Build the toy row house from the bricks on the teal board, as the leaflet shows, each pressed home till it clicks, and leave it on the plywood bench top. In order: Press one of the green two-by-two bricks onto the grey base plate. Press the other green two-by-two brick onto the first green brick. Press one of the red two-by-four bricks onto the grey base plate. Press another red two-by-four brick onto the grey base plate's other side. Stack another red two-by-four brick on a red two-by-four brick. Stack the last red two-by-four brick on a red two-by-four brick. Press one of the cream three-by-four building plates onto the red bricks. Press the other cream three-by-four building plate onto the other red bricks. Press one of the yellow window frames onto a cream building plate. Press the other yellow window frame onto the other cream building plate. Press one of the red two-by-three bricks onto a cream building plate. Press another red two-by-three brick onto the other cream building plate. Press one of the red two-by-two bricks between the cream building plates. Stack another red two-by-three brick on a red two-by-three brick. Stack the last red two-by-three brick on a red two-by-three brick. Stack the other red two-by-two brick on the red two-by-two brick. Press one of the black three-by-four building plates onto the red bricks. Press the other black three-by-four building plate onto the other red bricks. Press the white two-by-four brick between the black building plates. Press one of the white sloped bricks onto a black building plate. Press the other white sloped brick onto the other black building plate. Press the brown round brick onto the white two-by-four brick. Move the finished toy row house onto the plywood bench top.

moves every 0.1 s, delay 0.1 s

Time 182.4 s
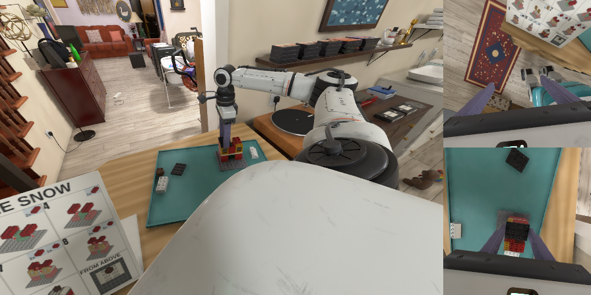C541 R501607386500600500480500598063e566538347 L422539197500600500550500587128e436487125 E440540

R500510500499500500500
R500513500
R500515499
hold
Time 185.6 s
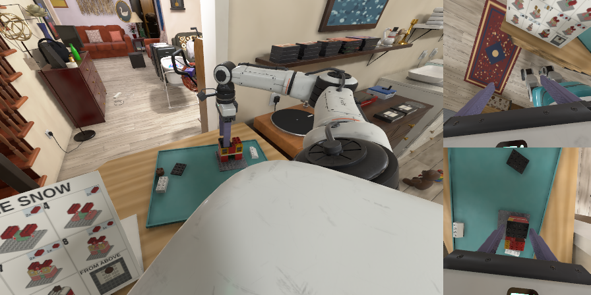C541 R501604385500600499480501598054e566538347 L422539197500600500550500587128e437487125 E440540

hold
hold
R500503500
R500506500
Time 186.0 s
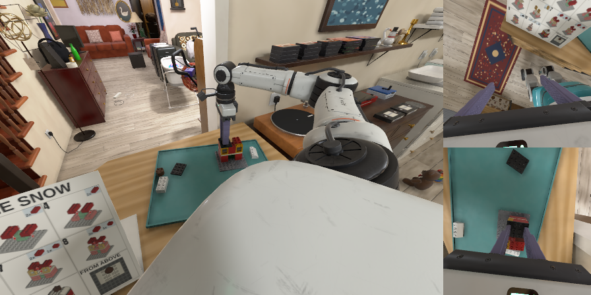C541 R501605385500600499480500598037e566538347 L422539197500600500550500587128e437487125 E440540

R500510500
R500513500
R500518500500500500500
R500522500
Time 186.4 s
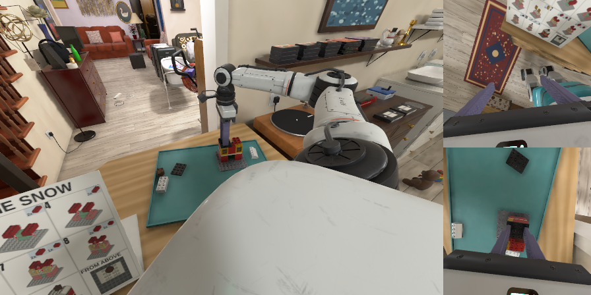C541 R501606386499600500480500598036e566538348 L422540197500600500550500587128e436488126 E440540

hold
R500523500
hold
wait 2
R500515500
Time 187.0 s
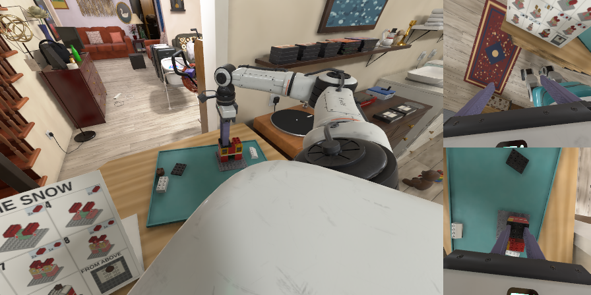C541 R501606387499600500480500598036e565538348 L422540197500600501550500587128e436488126 E440540

R500508500
R500502500
R499497499500500500535
R495494498500501500500
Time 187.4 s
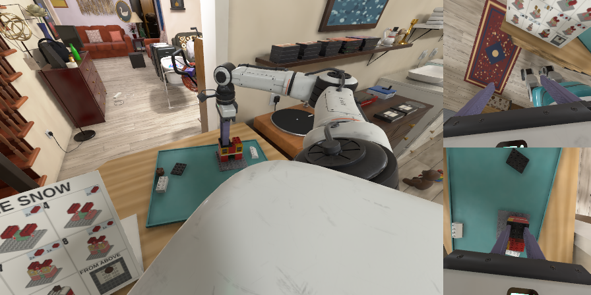C541 R501605385500600500480500598037e566538347 L422539197500600500550500587128e437487125 E440540

R487492495500502500500
R472497490500505500500
R457503485500508500500e471510512
R450510482500511500500e465513511
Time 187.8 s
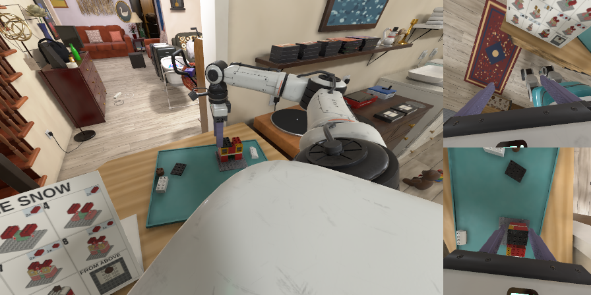C541 R489604381500600499487501599071e558541350 L422539197500600500550500587128e436487125 E440540

R448515482501513500500e460515510
R450522481500513500500
R451523482500513500500
R453524482500512500500
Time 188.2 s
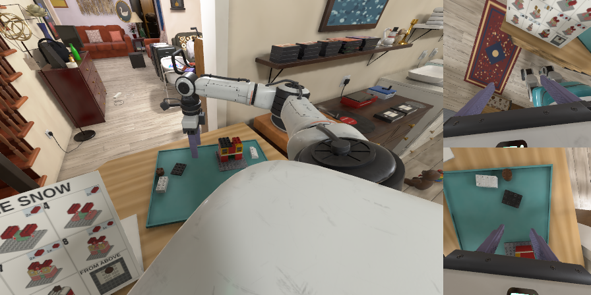C541 R467612373500600500507500600071e539548354 L422539197500600500550500587128e437487125 E440540

R457522484500510501500
R469517489500508501500
R482511493501505500500
R492508497501502500500
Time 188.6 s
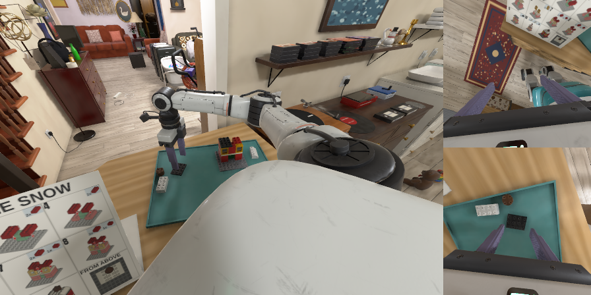C541 R453620368501600500520500598071e526554353 L422539197500600500550500587128e437487125 E440540

R497506499
hold
R500501500
hold
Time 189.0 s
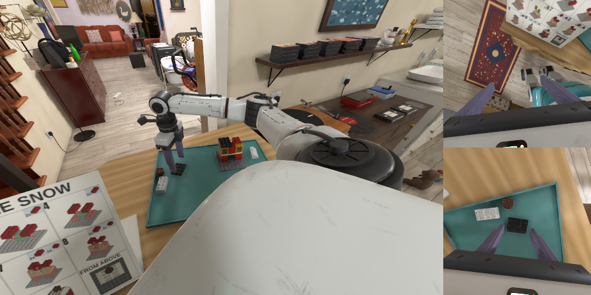C541 R452621367500600500520500598071e525554353 L422539197500600500550500587128e437487125 E440540

hold
hold
R501510500
R501519500499501501500
R501520500
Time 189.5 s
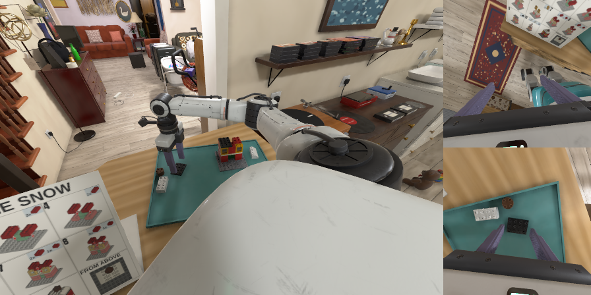C541 R452625367500600500521500598071e526556352 L422539197500600500550500587128e437487125 E440540

R500515500
R500509500
R500505500
hold
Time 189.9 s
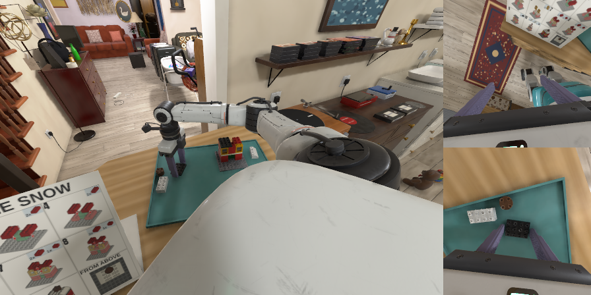C541 R452630368500600499521501598071e526557352 L422539197500600500550500587128e436487125 E440540

R500501500
R500500500500500500481
R500500500
hold
hold
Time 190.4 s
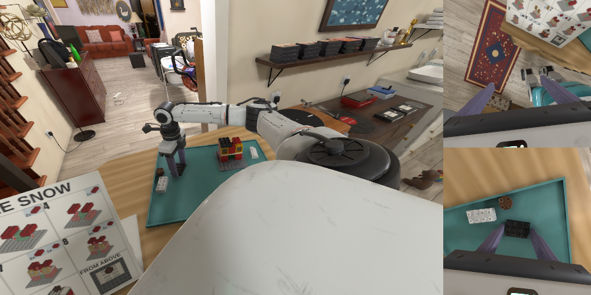C541 R452630368500600499521501598063e526557352 L422539197500600500550500587128e437487125 E440540

hold
hold
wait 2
R504492501500499500500
R510483503500498500500
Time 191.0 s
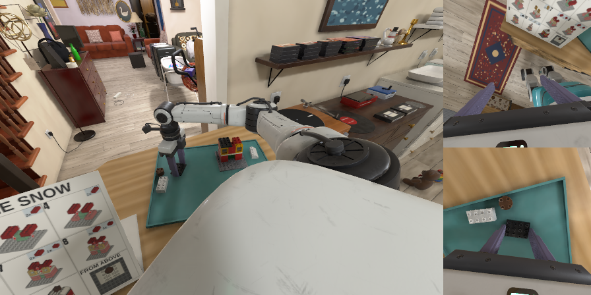C541 R453630367500600499521501598063e527557352 L422539197500600500550500587128e437487125 E440540

R525474509500496500500
R539469513500494500500
R546466515500491500500
R549466516500489499500
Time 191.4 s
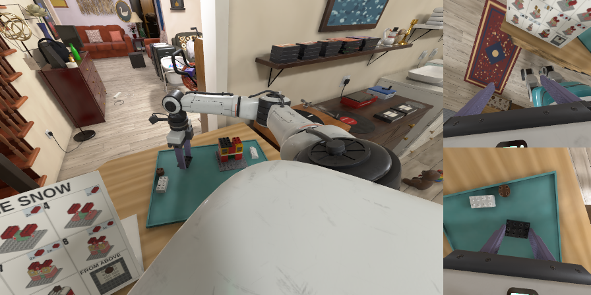C541 R465618372499600500513500599063e541550353 L422539197500600500550500587128e436487125 E440540

R550466517500489499500
R550469517499489499500
R554481518499488499500
R557493519500489499500
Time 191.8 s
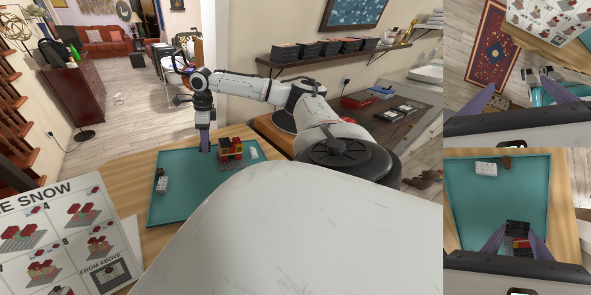C541 R487604379499600500496500600063e559541350 L422539197500600500550500587128e436487125 E440540

R558499519500490500500
R554500518500492500500
R538502513501495499500
R521506508501497499500
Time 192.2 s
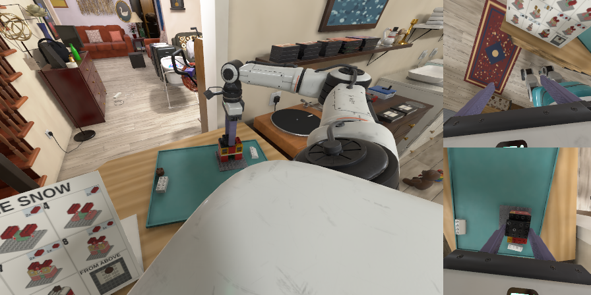C541 R512604387499600500481500598063e573533343 L422539197500600500550500587128e436487125 E440540

R509507503500498499500
R503504501
R501502500
R500501500
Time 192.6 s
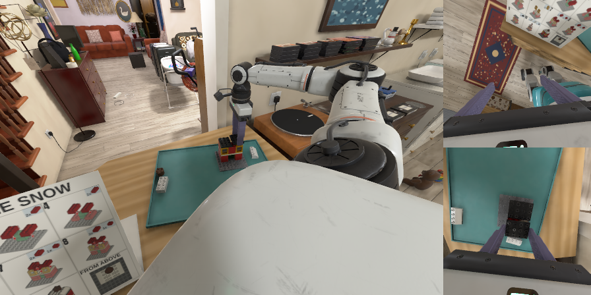C541 R515606388500600500480500598063e574532342 L422539197500600500550500587128e436487125 E440540

hold
hold
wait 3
R499502500
R498504500499501500500
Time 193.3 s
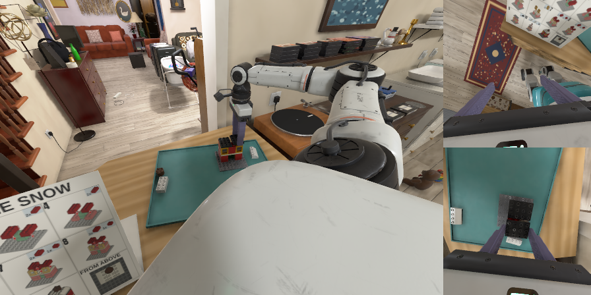C541 R515606388500600500480500598063e574532342 L422539197500600500550500587128e437487125 E440540

R498503500
R498502500
R498502500
R499503500
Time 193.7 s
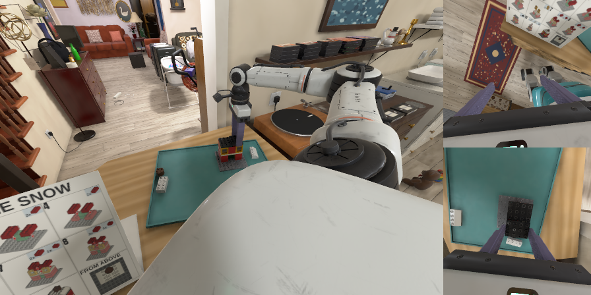C541 R514607388500600499481501598063e573533343 L422539197500600500550500587128e436487125 E440540

R500507500
R500511500
R500514500499500500500
R500516500
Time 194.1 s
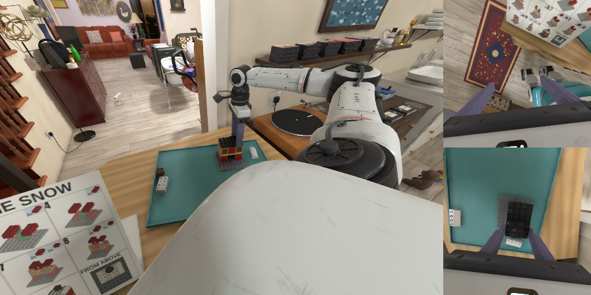C541 R514607389500600499481501598063e573533344 L422540197500600500550500587128e436488125 E440540

R500516500500500500500
R500516500501500500500
hold
R500512500500500499500
R500507500
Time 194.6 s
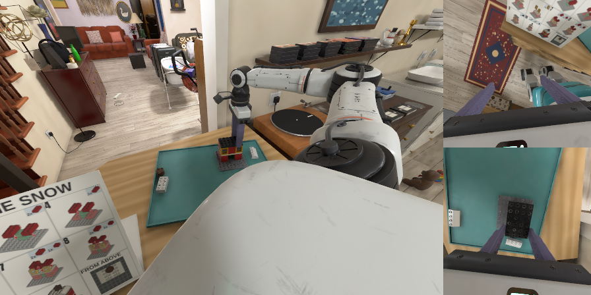C541 R514608389500600500481500598063e573533343 L422540197500600500550500587128e436488125 E440540

R500502500
R500499500
R500496500
hold
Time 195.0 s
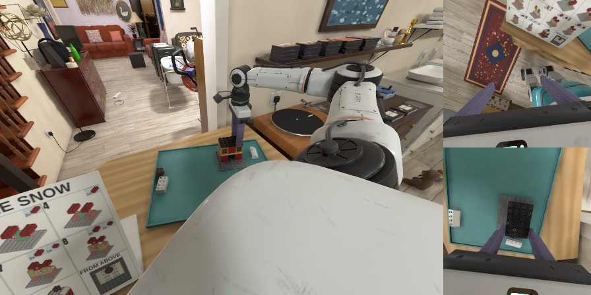C541 R514608388500600500481500598063e573533342 L422539197500600500550500587128e437487125 E440540

hold
hold
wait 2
R500501500
R500502500500500500510
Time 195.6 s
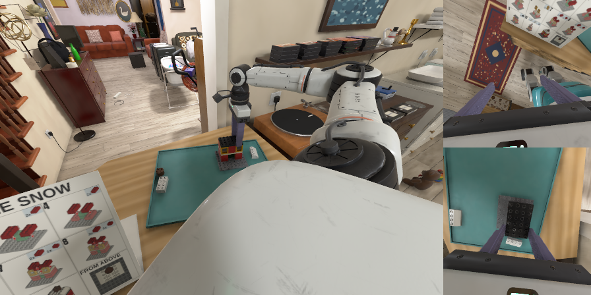C541 R514607388501600500481500598063e573533343 L422539197500600500550500587128e437487125 E440540

R500501500499500500506
hold
hold
hold
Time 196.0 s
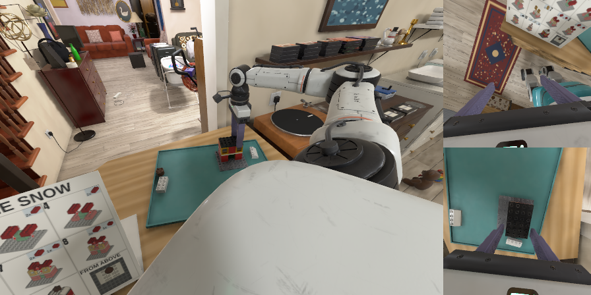C541 R514607388501600499481501598073e573533343 L422539197500600500550500587128e437487125 E440540

R500495500
R500490500
R501492500501500500500
R501497500
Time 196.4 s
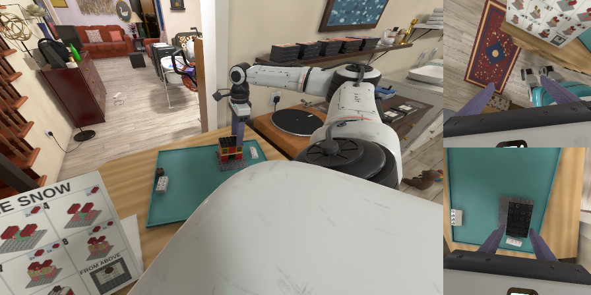C541 R514605388500600499481501598069e573533343 L422539197500600500550500587128e437487125 E440540

hold
hold
R500500500500500501468
hold
